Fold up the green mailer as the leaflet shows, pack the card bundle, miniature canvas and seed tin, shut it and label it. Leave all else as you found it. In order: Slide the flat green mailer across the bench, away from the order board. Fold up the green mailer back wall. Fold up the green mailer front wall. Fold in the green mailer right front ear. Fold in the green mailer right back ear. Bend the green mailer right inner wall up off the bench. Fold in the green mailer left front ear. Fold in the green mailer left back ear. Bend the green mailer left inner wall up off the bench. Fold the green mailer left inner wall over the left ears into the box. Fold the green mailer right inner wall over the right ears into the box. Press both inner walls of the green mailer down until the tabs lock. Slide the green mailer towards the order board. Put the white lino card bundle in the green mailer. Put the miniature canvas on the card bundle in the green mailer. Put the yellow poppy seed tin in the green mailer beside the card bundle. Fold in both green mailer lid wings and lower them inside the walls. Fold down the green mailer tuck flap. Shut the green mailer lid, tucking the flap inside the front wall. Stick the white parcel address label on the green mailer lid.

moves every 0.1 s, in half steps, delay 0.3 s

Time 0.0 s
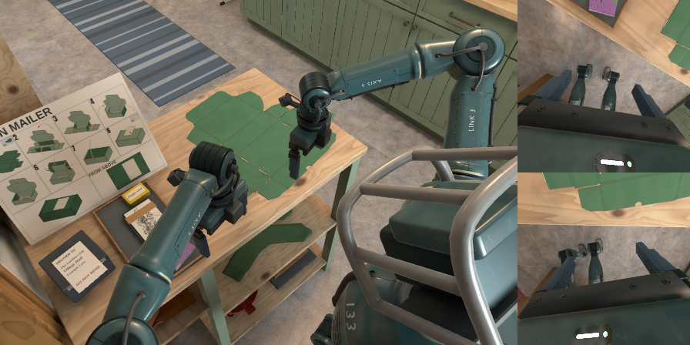C550 R530687414501600500558500581110e603612413 L482678359500600499558500581110e458631288

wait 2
R502498502500502500500
R506496506500506502500
R510494508500510502500
R514492510498512502500
R518490514498516504500
R522488516498520506500
R526486515496524506500
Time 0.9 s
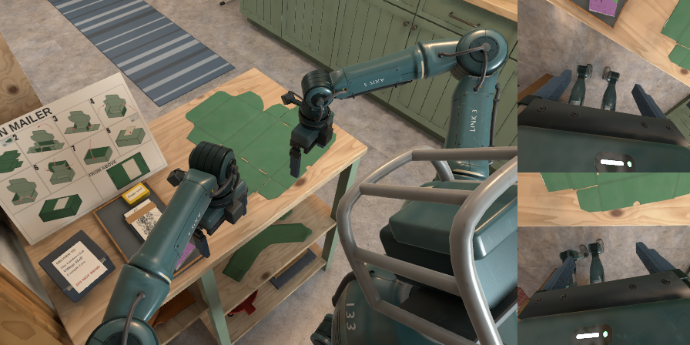C550 R531686415500600500561500579110e604612413 L482678359500600499558500581110e458631288

R528486515494526506500
R530488515494528506500
R532490513494530506500e550534503
R532492511490530508500
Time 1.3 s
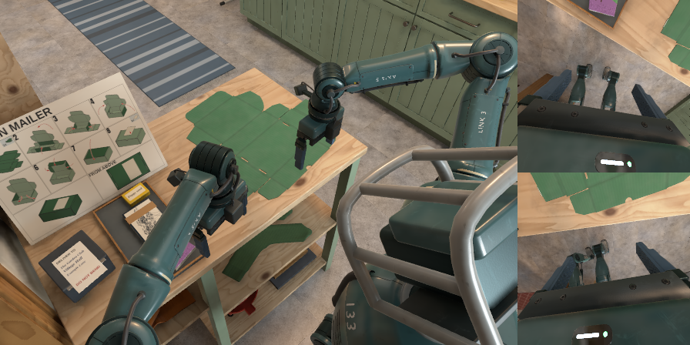C550 R536684418496600498572504570110e612615413 L482678359500600500558500581110e458631288

R530494509488532508500
R528496505486532508500
R526500499484532508500e546560505
R522504494482530508500e542568507
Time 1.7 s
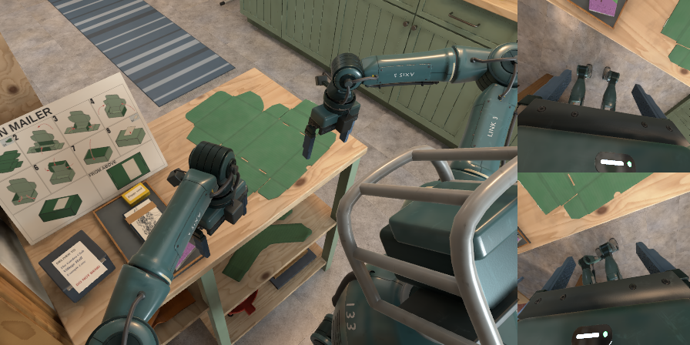C550 R542682421490599494584512553110e622622414 L482678359500600500558500581110e458631288

R516506488480530508500e534574509
R508506482478528508500e524578511
R500508478476524507500e514578514
R493508476476522507500e500580516
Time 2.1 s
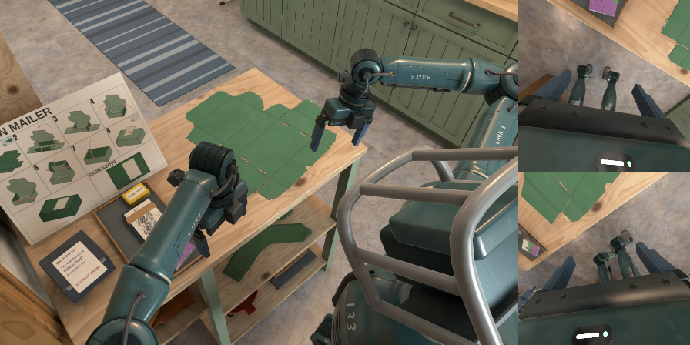C550 R548681421481597487593523530110e632634415 L482678359500600500558500581110e458631288

R487506472476518505500e492576518
R479504470476516503500
R475504471478516498500e470560521 Le500500498
R471502473480514496500e468548521
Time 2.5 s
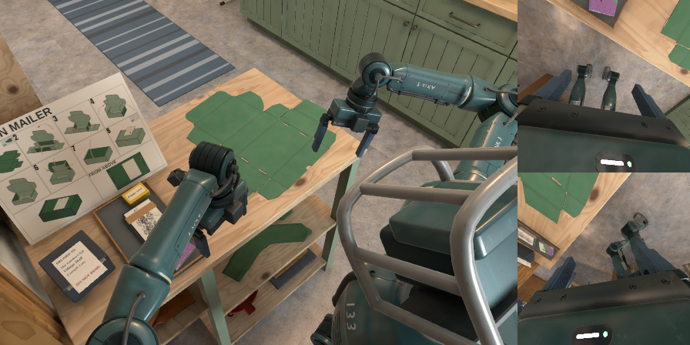C550 R548683417472593475595531508110e635650417 L482678359500600499558500581110e458631288

R469496475482514496500e464534519
R467496477482514494500e462526519
R468496481484514490500e462516519
R468494483486514488500e458506519
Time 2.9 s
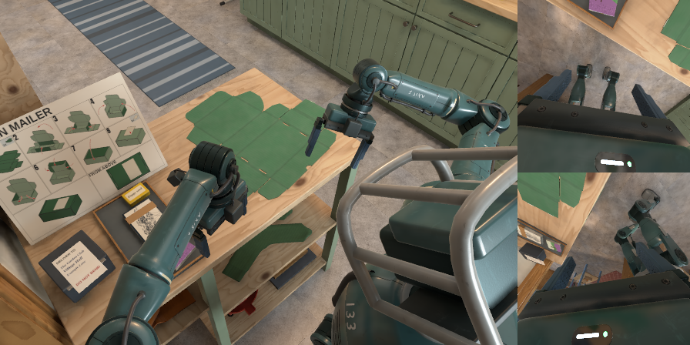C550 R543683411468588464595531492110e630663421 L482678359500600499558500581110e458631288

R470492483488514486500e460498517
R470490481490514486500e456492517
R470490483492514484500e458486515
R470490485496514482500e458480515
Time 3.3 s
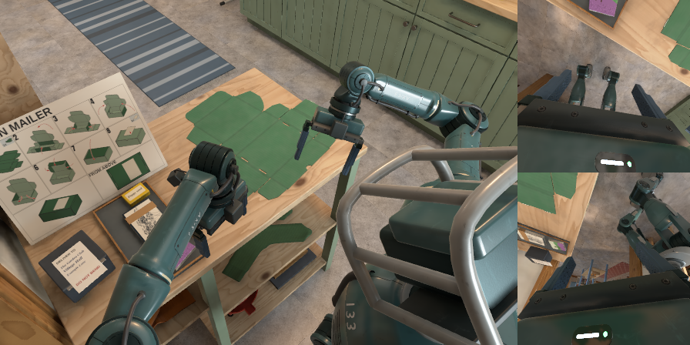C550 R536683406470585457595523479110e621667425 L482678359500600499558500581110e458631288

R472488485498514482500e458472513 Le500496500
R476488487502516482500e460470511 Le502502500
R478488488504516482500e464464507 Le502500498
R480486492506518482500e466458505
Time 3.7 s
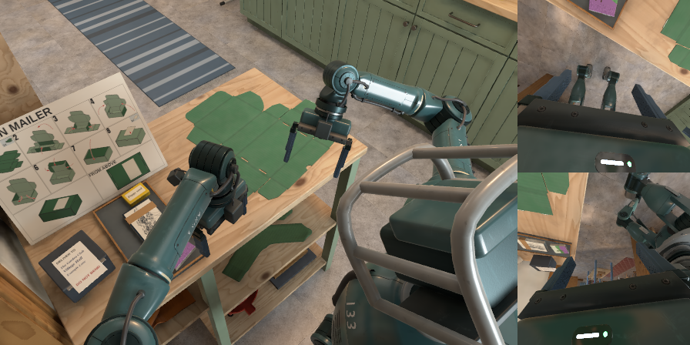C550 R530681403475586455594510468110e612664429 L482678359500600500558500581110e458630288

R482486494508518482500e470456503
R486486498510520482500e472450499
R488486502512522482500e476448497
R490484504512522482500e478448494
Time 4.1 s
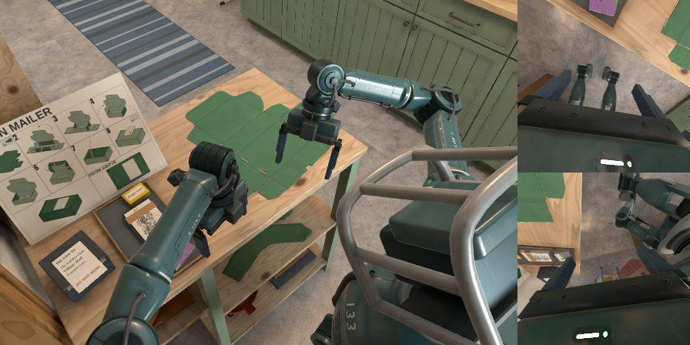C550 R525678400482590459590498457110e604657430 L482678359500600499558500581110e458630288

R492482508514522484500e482448492
R496482512514524486500e490452490
R498482514516524488500e494452488
R500482514516524490500e496452486
